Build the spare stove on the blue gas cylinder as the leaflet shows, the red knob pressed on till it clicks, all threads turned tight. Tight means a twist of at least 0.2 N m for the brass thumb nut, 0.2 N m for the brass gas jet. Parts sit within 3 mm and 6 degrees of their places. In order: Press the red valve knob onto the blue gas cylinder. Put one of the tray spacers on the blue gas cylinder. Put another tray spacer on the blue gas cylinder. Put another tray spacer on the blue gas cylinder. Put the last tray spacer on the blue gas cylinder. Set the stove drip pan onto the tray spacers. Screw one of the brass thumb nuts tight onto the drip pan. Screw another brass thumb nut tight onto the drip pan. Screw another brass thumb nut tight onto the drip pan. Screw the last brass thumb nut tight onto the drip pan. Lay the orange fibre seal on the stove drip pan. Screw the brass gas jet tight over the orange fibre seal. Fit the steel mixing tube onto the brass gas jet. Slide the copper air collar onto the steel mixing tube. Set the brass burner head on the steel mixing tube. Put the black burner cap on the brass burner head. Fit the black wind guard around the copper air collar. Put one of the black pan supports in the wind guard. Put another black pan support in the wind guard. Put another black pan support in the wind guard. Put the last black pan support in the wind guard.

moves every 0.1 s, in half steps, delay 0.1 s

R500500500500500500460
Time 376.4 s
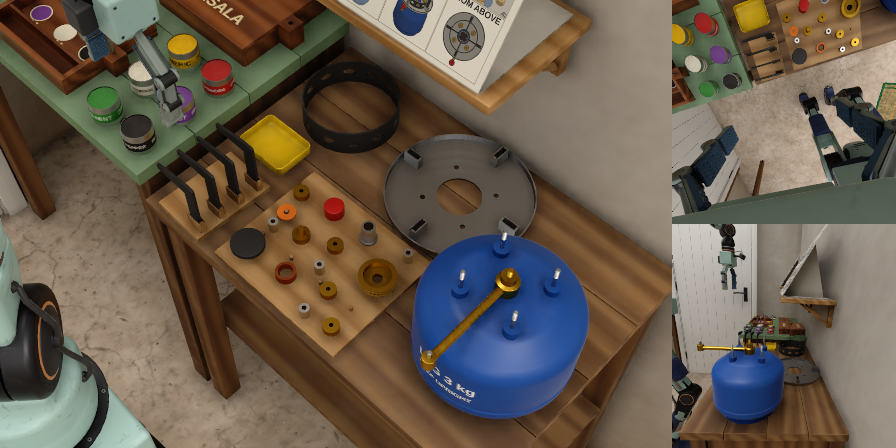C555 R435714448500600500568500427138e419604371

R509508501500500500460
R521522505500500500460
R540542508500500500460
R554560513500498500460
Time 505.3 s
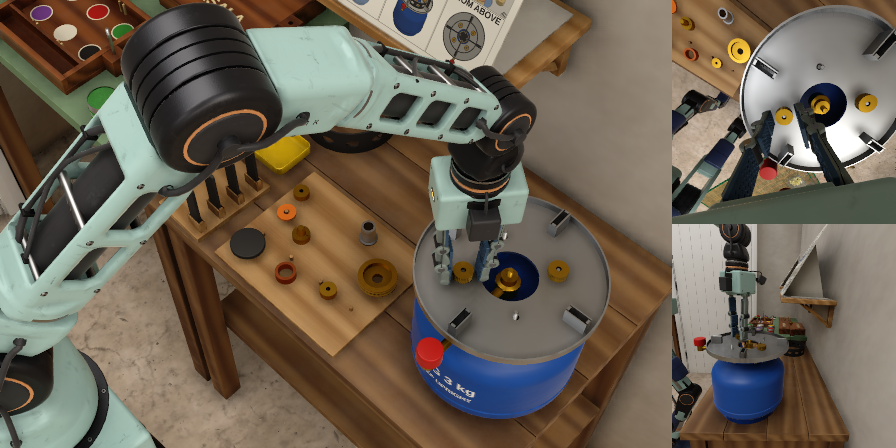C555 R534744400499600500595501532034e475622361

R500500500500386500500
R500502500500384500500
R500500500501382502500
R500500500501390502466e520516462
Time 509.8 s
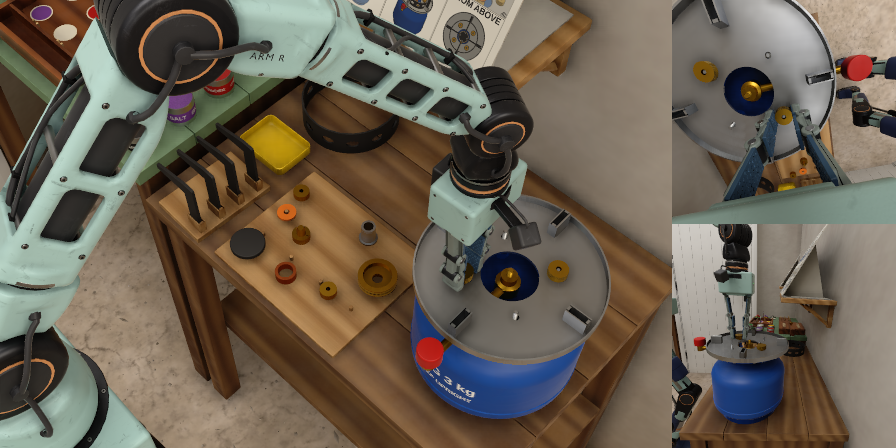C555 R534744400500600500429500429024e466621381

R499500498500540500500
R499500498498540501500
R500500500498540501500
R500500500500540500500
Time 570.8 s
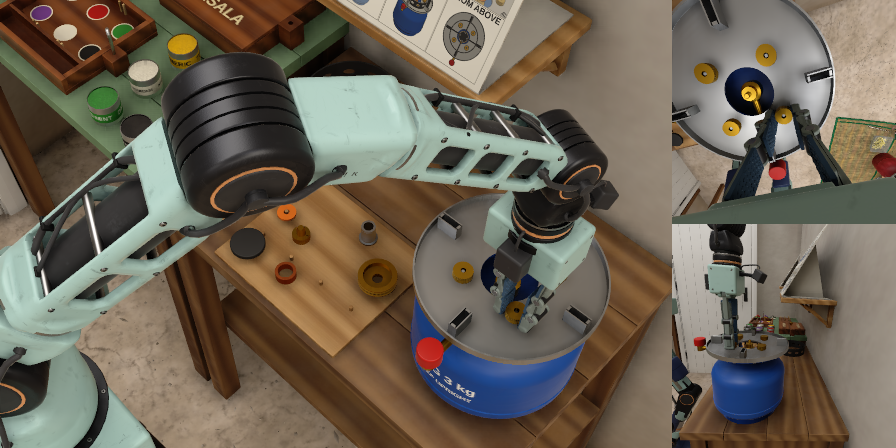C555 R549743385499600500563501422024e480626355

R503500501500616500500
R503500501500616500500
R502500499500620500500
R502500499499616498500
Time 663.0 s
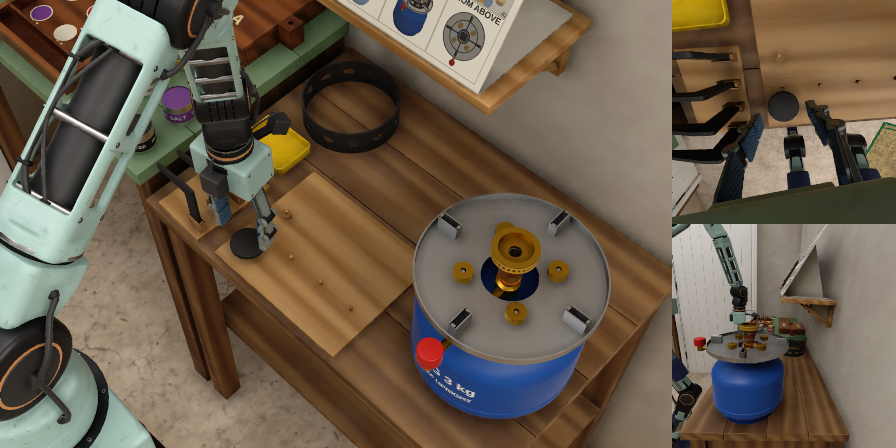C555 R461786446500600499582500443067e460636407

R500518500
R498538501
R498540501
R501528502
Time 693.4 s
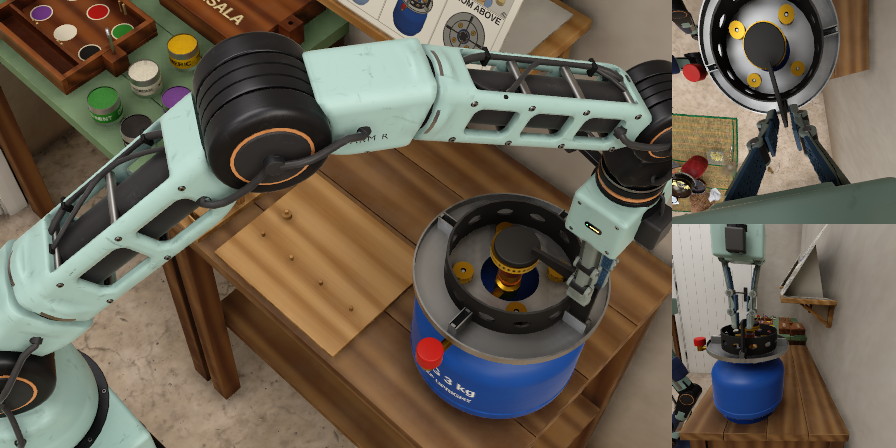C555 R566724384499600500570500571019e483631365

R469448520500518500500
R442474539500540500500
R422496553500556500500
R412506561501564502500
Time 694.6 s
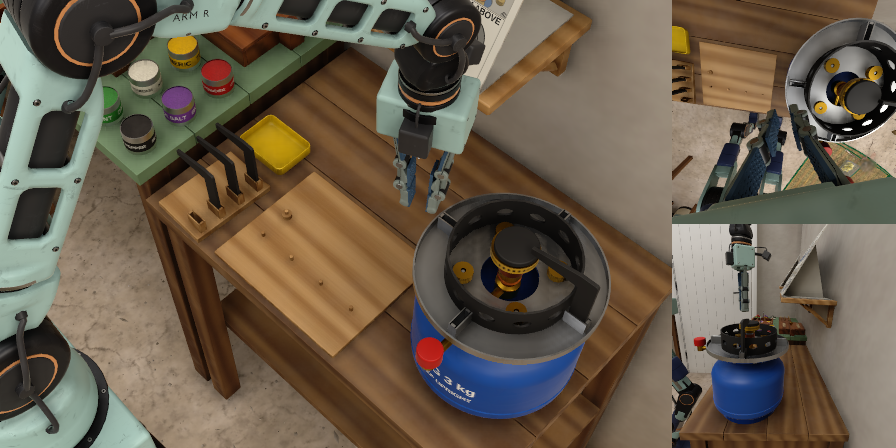C555 R519725415501600501591500459019e452612376

R417544557501566502500e465500537
R420544554501568502500
R416544556500568500500
R419544552500566500500
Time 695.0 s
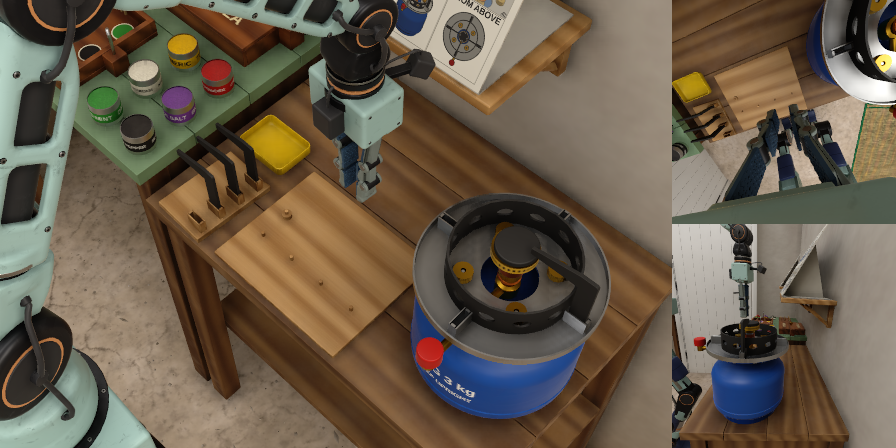C555 R501735428501600500559500419019e444612384

R418546555502566499500
R418546555502566499500
R416544556500568500500
R417544557500568500500
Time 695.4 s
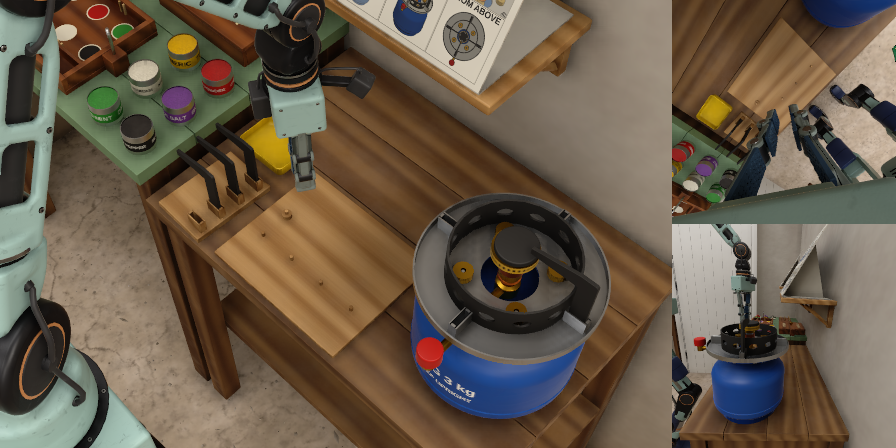C555 R483745440502600500513499401019e436614393

R419544557502566499500
R418544555502566499500
R419544552500566500500
R420544554500566500500
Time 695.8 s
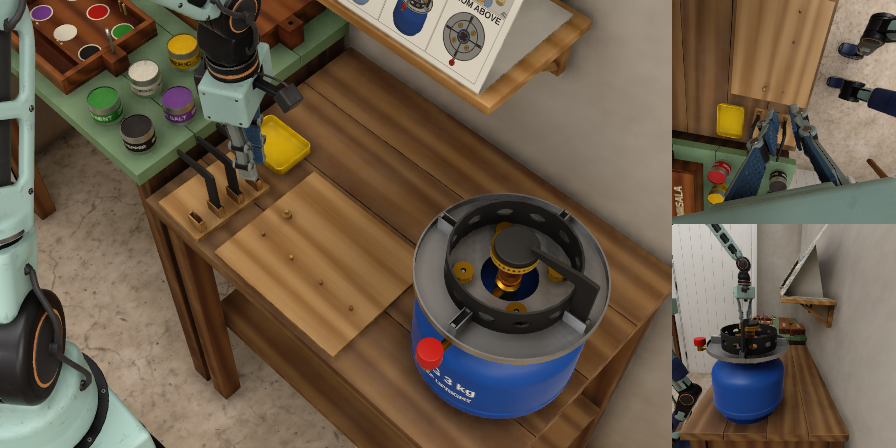C555 R465755452502600498464499407019e426620404

R425544550502560499500
R438542541502550499500
R459536528503534501500
R480532514503516501500
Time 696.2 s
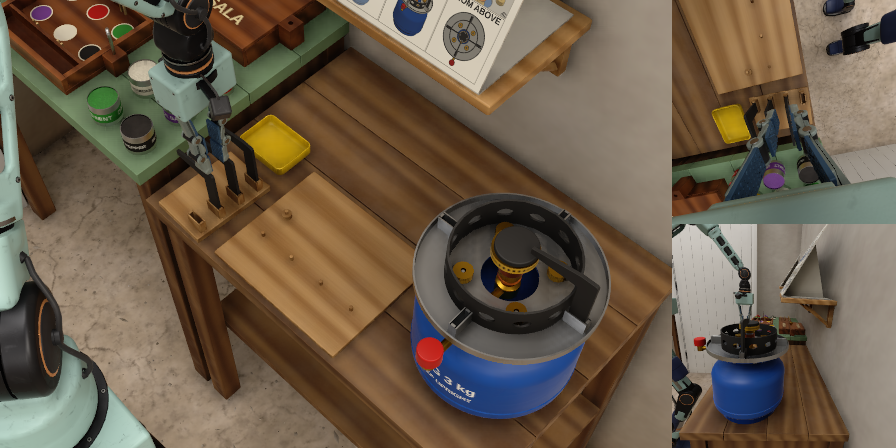C555 R450764462502600497429499430019e414628414

R493522505
R498508501500500500500
R500500500
hold
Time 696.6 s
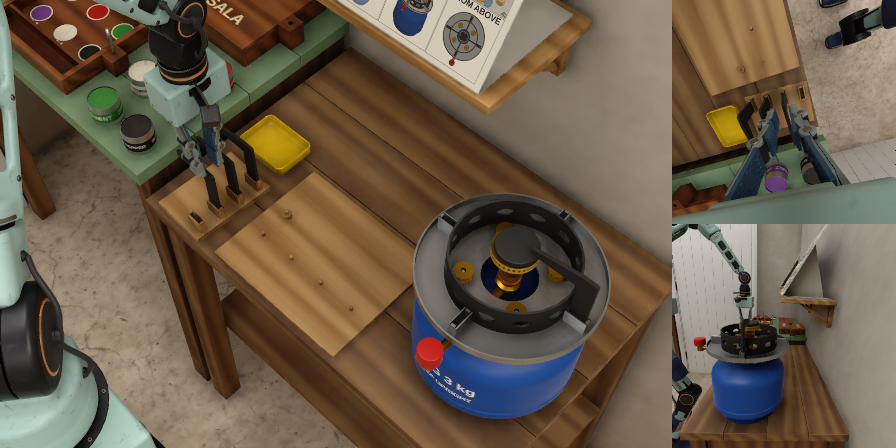C555 R449768463502600497426500433019e413631417

hold
R499516498
R497530499
R498540501
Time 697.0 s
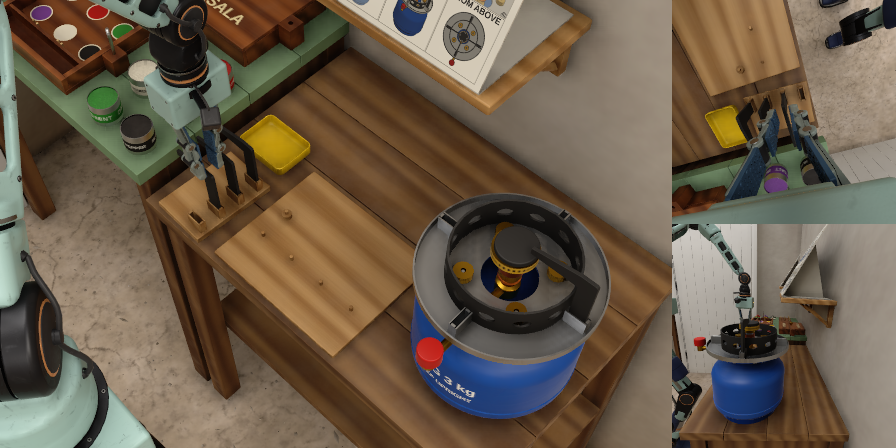C555 R448771463502600497426500432019e414633418

R500540500
R502534499
R500522500
R500510500
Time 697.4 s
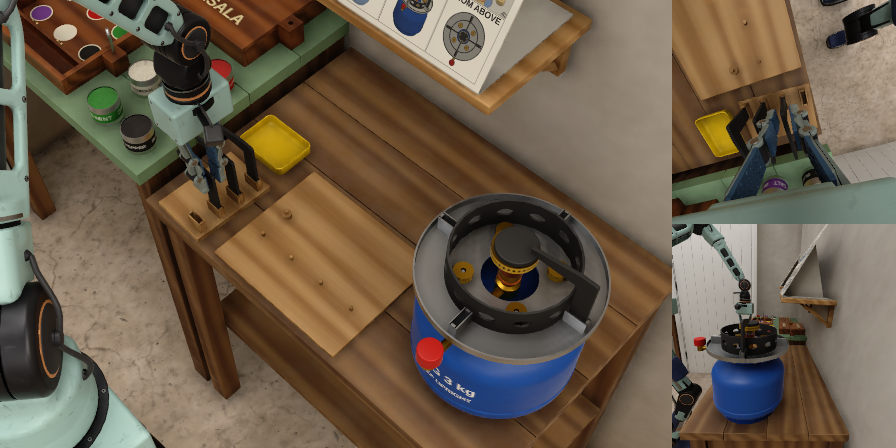C555 R448778463502600497426500432019e415637421

hold
R500500500
R500500500500500500481
hold
hold
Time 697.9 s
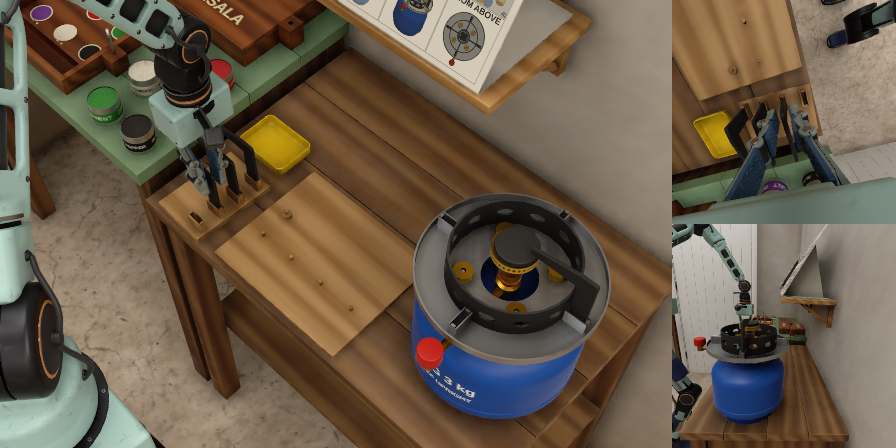C555 R448779463502600497426500432016e415638422

hold
hold
hold
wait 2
R500492500
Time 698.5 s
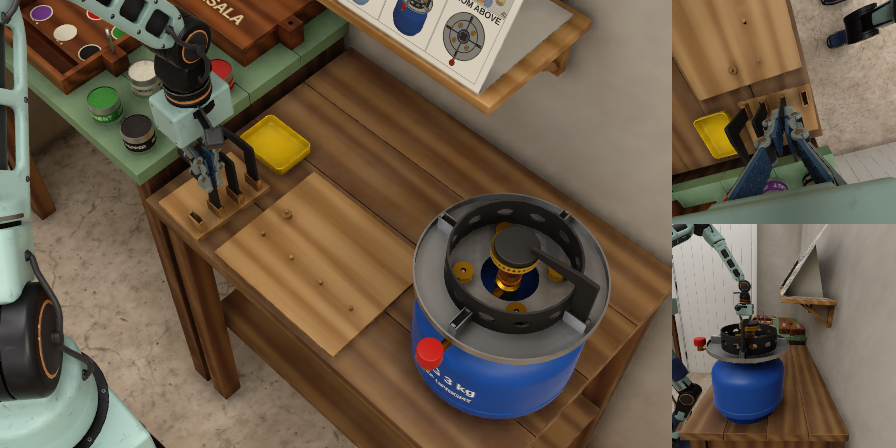C555 R448779463502600497426500432004e415638422

R500484500
R498472501
R500464500
R504458499
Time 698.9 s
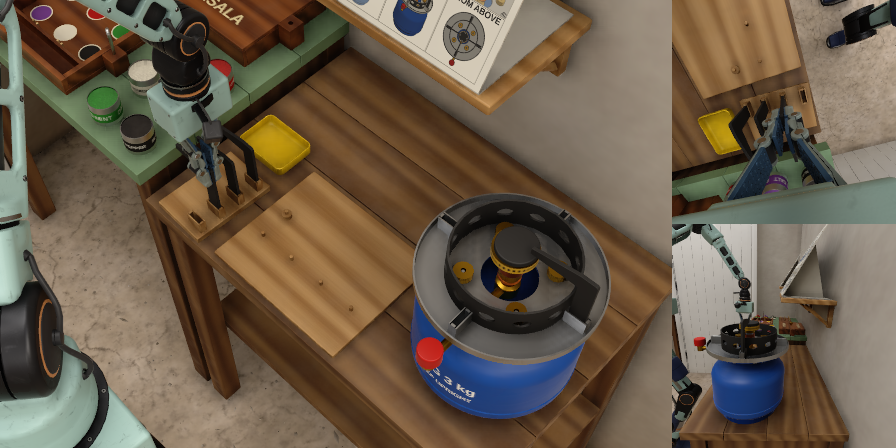C555 R448774463502600498426500432004e414636420

R513452495501496502500
R537446486501486502500
R564440476500474500500e530466467
R577440471500466500500
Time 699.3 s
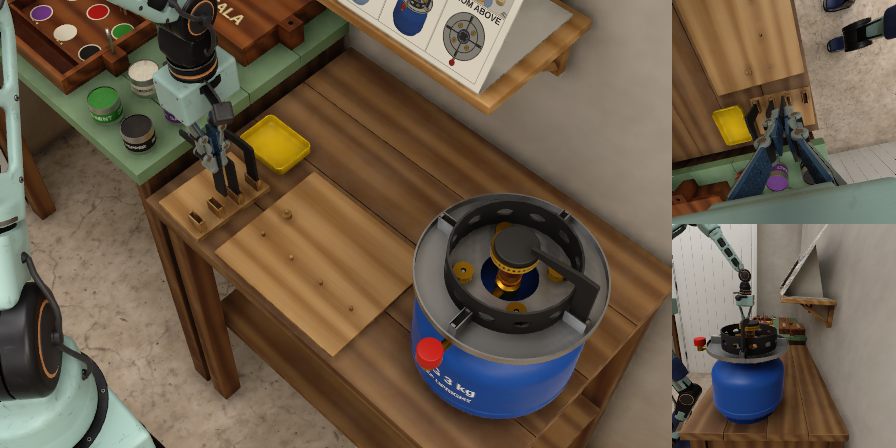C555 R456762460502600498434500425004e418627413

R580442469498466501500
R582442469498466501500
R584442468500466500500
R582442469500466500500
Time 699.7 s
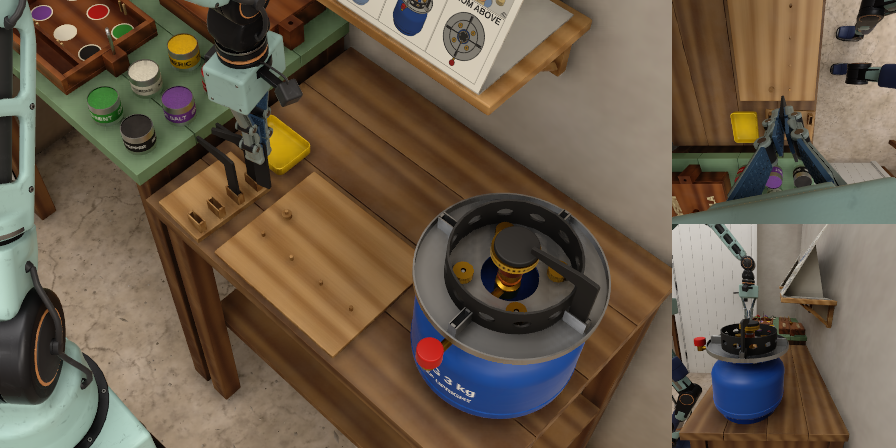C555 R471751454501600499453499412004e425622407

R582440469500466500500
R582440469500466500500
R580442469500466500500
R580444469500466500500
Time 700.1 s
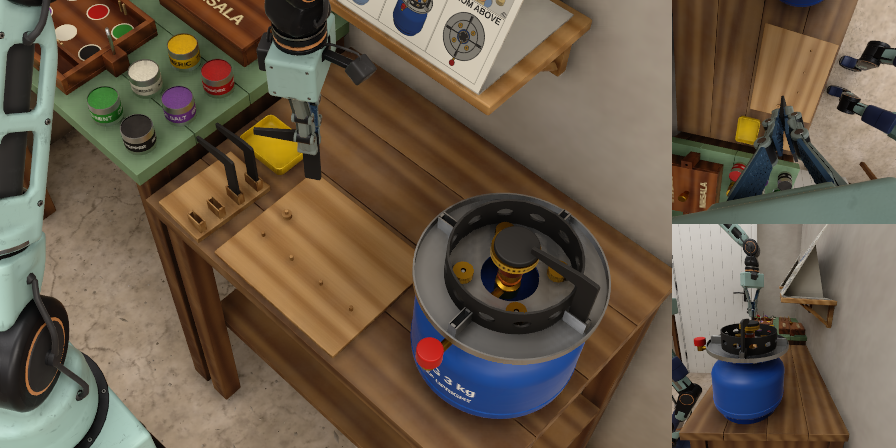C555 R489738447501600499477500403004e434617399

R582444469500466500500
R580444469500466500500
R582442469499466498500
R584444468499466498500
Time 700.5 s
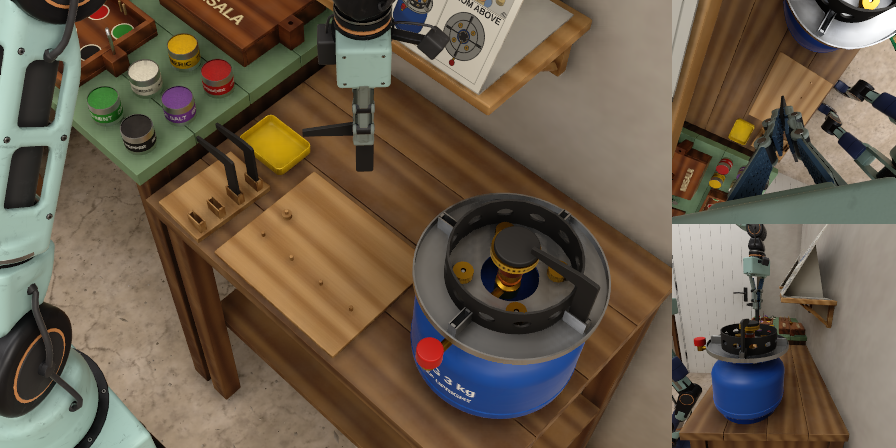C555 R507725440501600500504500400004e442616393

R584448468500466500500
R586454467500466500500
R590464466500466500500
R592472465500466500500
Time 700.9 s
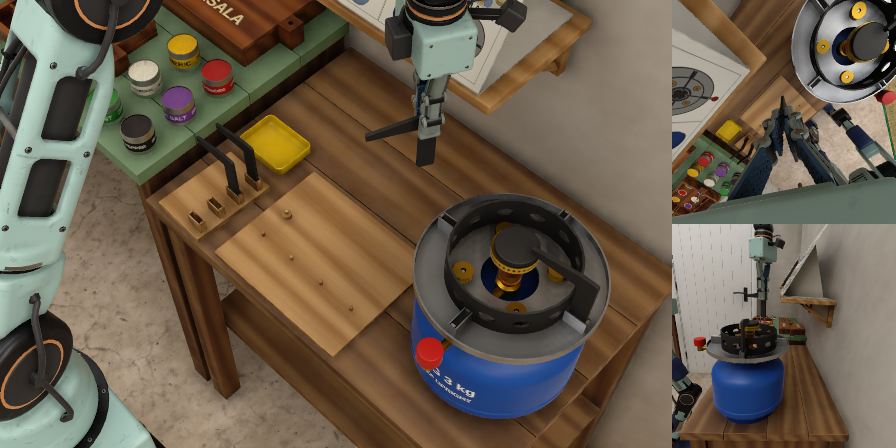C555 R529713432500600500532500405004e454619390

R595480464500466500500
R599492462500466500500
R597504463500466500500
R595512464499466498500
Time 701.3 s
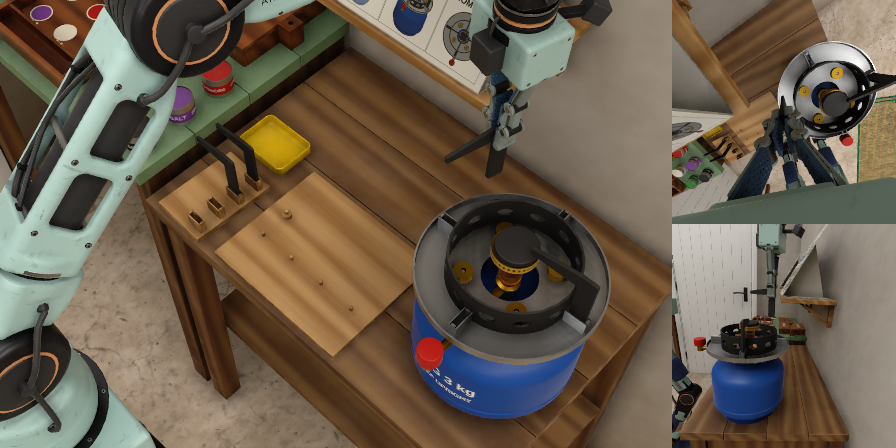C555 R547711425499600500553501415004e466626389

R590520466501468497500
R569530474501476497500
R547536484500484500500
R523532493499492498500
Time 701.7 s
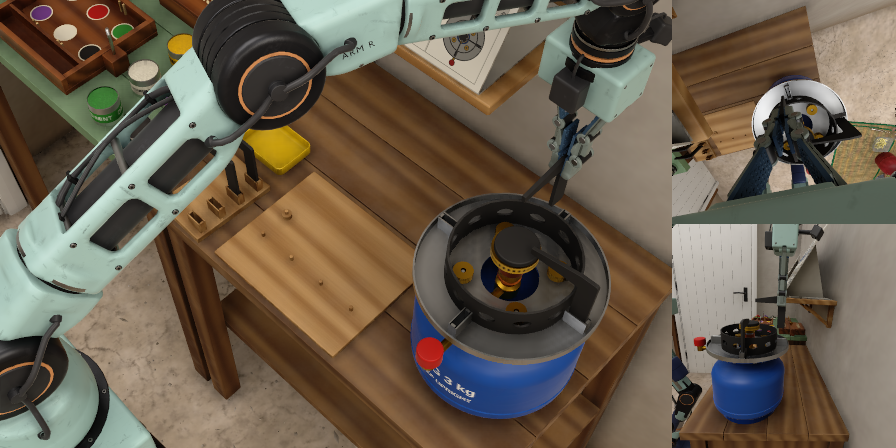C555 R565718418499600500571501429004e483641387

R507526497
R500512500
hold
R500500500
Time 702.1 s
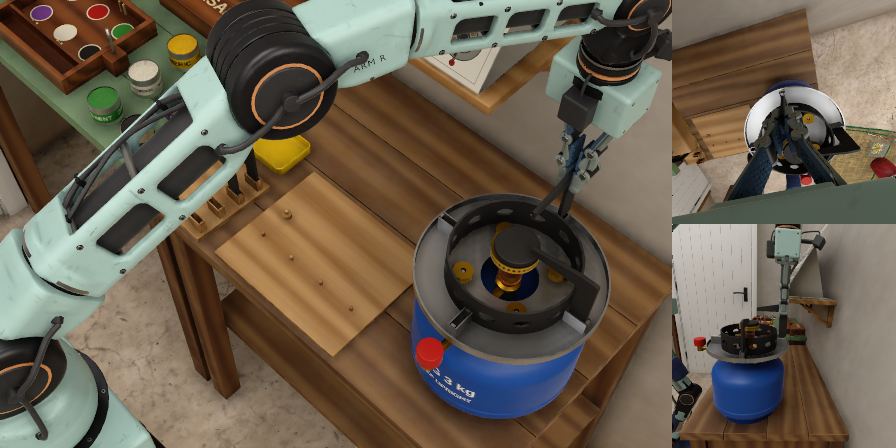C555 R566721417500600500571500430004e484642387

hold
hold
R499504498
R499508498
R499510498
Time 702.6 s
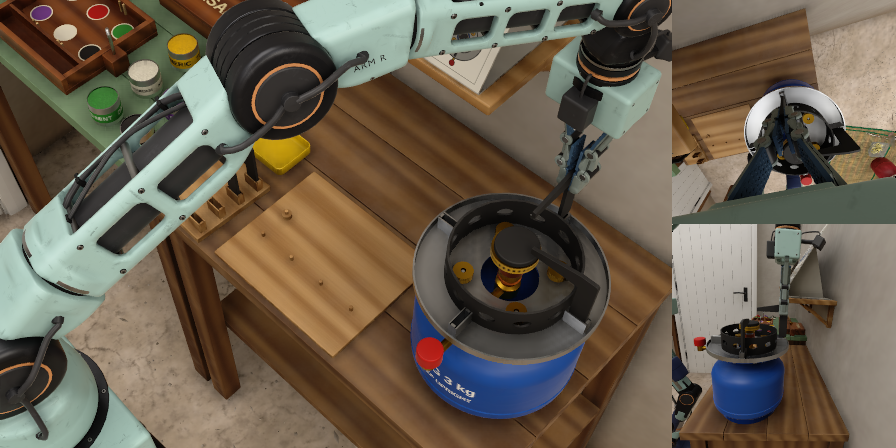C555 R566722417500600500571500430004e484642387

R500508500
R500508500
R498508501
R498510501
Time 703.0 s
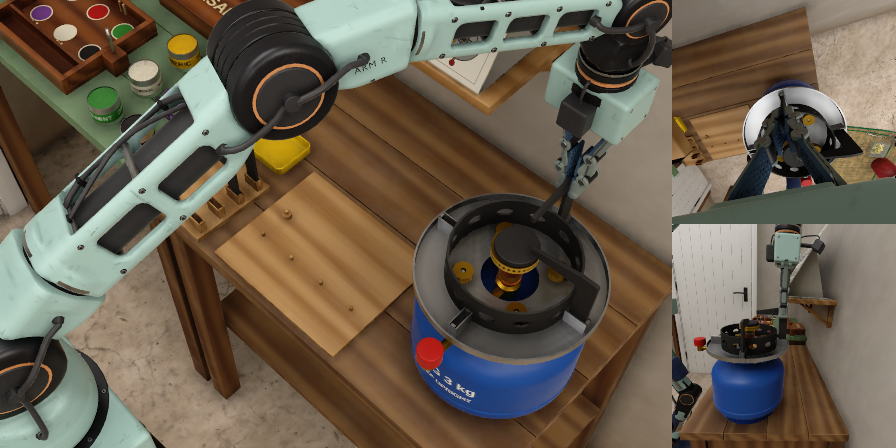C555 R566724417500600500571500430004e484642387

R500508500
R499510498
R499510498
R500508500
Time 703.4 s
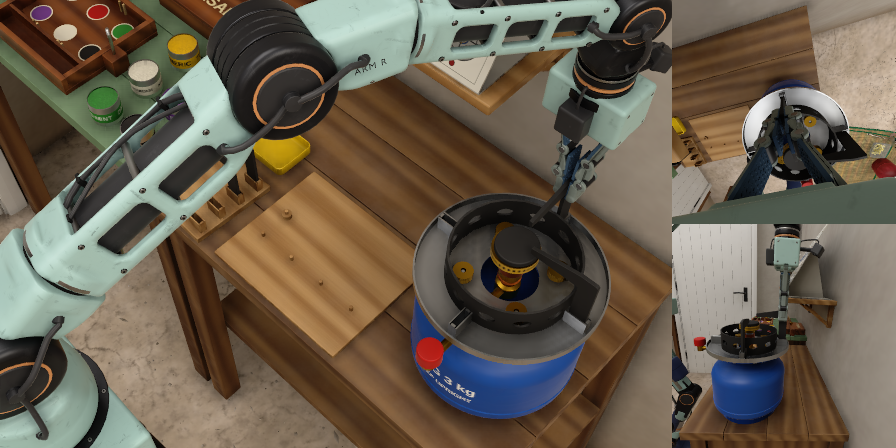C555 R566726417500600500571500430004e484642387

R500508500
R500510500
R500508500
R500504500
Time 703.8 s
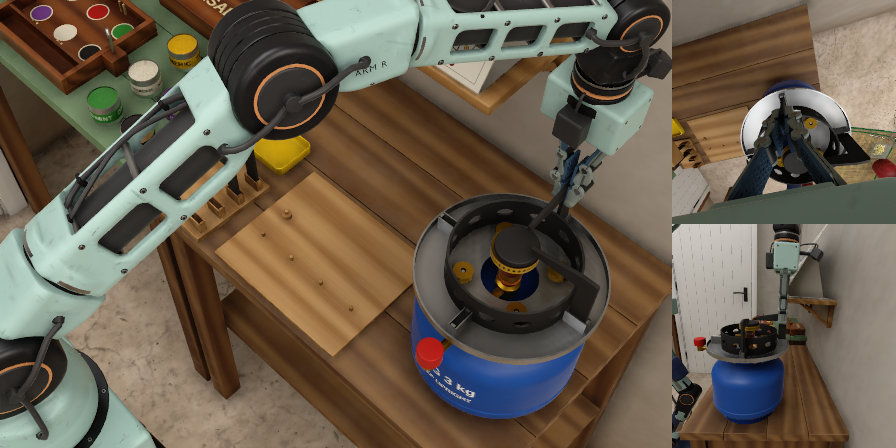C555 R566728417500600500571500430004e484643387

hold
hold
R502502499500500500513
hold
hold
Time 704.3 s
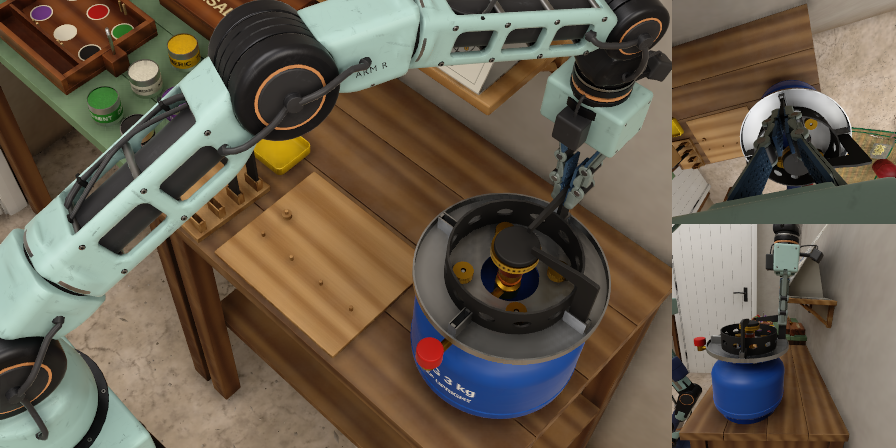C555 R566729417500600500571500430013e484643387

hold
hold
hold
R500488500
R498468501
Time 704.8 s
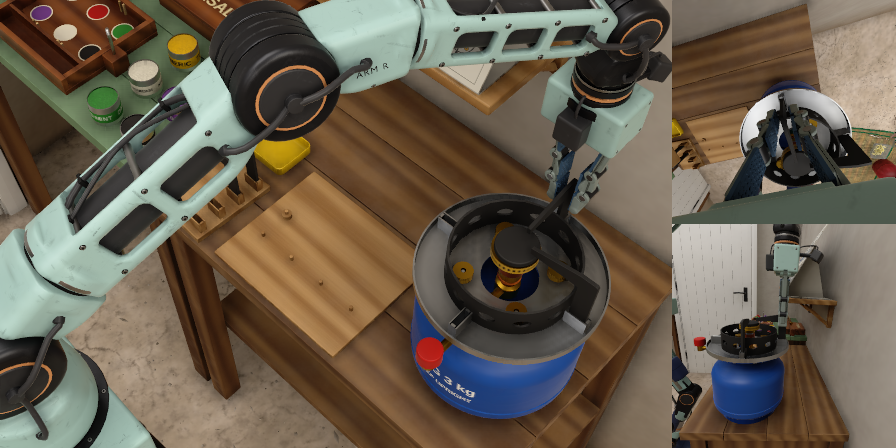C555 R566729417500600500571500430019e484643387

R496448500
R490438502500498500500
R469450508501490502500
R437472515501480502500e448446505
